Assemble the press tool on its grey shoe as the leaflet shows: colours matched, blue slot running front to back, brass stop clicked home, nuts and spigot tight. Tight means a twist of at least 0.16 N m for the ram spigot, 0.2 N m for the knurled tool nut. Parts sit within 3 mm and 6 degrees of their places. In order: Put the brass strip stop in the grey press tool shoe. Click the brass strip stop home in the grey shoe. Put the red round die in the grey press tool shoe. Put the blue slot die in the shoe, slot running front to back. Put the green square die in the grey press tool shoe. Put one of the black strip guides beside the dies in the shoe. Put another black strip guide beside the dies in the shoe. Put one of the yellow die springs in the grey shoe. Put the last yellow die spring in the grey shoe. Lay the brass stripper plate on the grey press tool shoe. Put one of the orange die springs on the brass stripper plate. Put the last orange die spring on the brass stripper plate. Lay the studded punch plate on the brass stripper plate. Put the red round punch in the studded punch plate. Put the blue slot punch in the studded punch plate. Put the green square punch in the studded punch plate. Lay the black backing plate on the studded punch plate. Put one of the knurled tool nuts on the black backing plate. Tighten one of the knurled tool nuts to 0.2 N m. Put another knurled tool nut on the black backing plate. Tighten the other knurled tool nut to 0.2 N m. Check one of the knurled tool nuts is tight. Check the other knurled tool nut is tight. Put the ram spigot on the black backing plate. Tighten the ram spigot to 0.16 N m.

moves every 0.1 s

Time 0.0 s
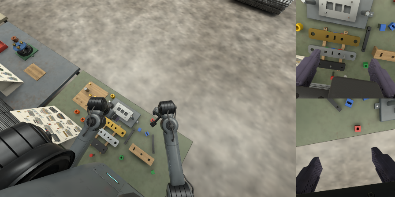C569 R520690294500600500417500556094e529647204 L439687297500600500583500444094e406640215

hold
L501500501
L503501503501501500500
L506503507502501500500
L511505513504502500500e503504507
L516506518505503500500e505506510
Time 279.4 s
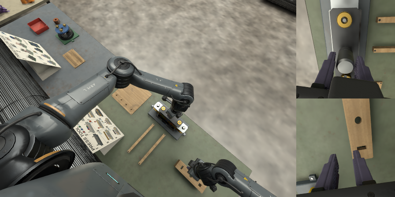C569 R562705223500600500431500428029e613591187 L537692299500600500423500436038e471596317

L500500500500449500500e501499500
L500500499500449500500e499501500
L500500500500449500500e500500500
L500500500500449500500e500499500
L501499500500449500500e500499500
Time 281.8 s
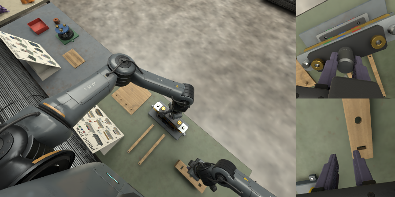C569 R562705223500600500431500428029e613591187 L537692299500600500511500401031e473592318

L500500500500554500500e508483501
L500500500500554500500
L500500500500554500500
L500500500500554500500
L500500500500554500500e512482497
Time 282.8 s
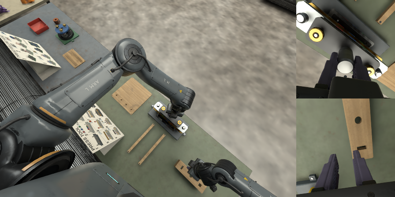C569 R562704223500600500431500428029e613591187 L537692299500600500404500527031e482574315

L500500500501554500500e503497498
L500500500501554500500e502501499
L500500500500554500500e500501500
L500500500500554500500e503500499
L500500500501554500500e502500499
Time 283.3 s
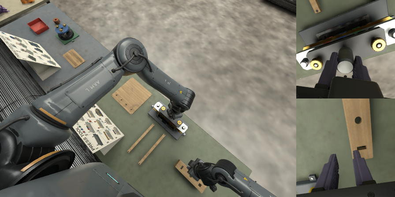C569 R562705223500600500431500428029e613591187 L537692299500600500484500599031e483573315

L500500500501554500500e500502500
L500500500500554500500e502499499
L501500500500554500500e504498498
L500500500500554500500e502498499
L500500500500554500500e500500500
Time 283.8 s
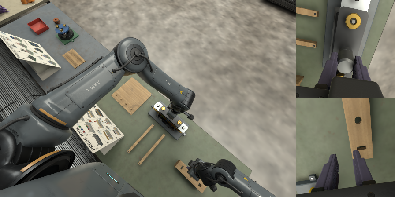C569 R562705223500600500431500428029e613591187 L537692299500600500576500565031e484573315

L500500500500554500500e501498499
L501500500500554500500
L501500500500554500500
L500500500500542500500
L500500500500520500500
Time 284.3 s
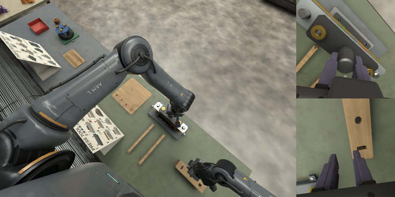C569 R562705223500600500431500428029e613592188 L537693299500600500597500475031e487568312

hold
hold
L500500500500500500510
L500500500500500500507
hold
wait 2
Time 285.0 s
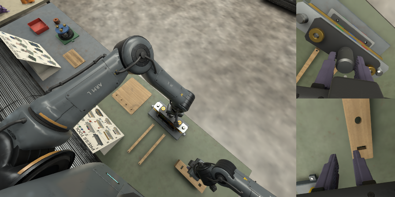C569 R562705223500600500431500428029e613592188 L537692299500600500596500471038e487568312

hold
L500500500500496500500
L500500500500477500500
L500500500500457500500
L500500500500448500500
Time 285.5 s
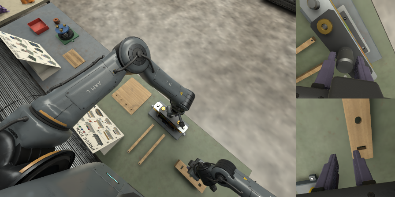C569 R562705223500600500431500428029e613592188 L537692299500600500599500515038e485571314

L500500500500447500500
L500500500500447500500
L500500500500446500500
L500500500500446500500
L500501500500447500500
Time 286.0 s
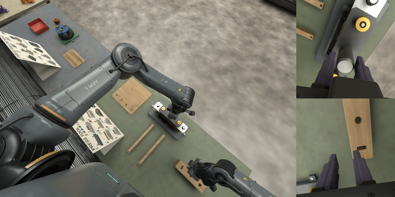C569 R562705223500600500431500428029e613592188 L537692299500600500548500588038e479581317

L500501500500447500500
L500500500500447501500
L500500500500446501500
L500500500501446500500
L500500500501447500500
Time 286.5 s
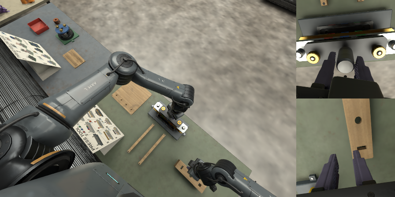C569 R562705223500600500431500428029e613592188 L537692299500600500442500581038e474590317

L500500500500447500500e495512499
L500501500500446500500
L500500500500446500500
L499500500500447500500e498506499
L500500500500447500500e500500500
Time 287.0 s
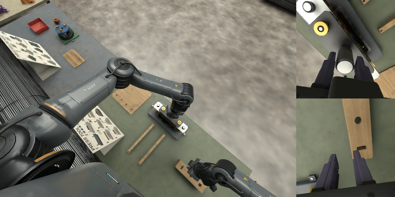C569 R562705223500600500431500428029e613592188 L537692299500600500400500493038e471596317

L501500500500446500500e501499500
L500500499500446500500e501499500
L500500499500447500500e500501500
L500500500500447500500e500501500
L500500500500446500500e500503499
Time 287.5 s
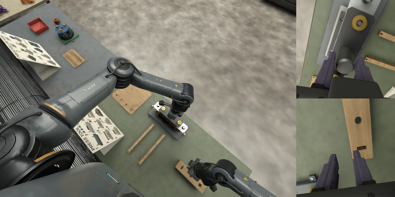C569 R562704223500600500431500428029e613591187 L537692299500600500454500411038e472596317

L500499500500446500500e500499500
L500500500499447500500e500500500
L500500500500447500500e500499500
L500501500500446500500e501499500
L500500500500450500500e500500500
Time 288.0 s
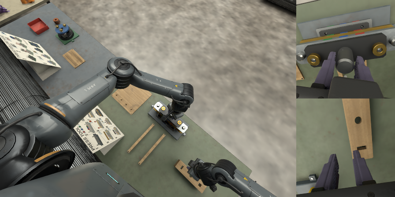C569 R562705223500600500431500428029e613591188 L537692299500600500551500414038e472596317

L500500500500469500500
L500500500500489500500
hold
L500500500500500500462
hold
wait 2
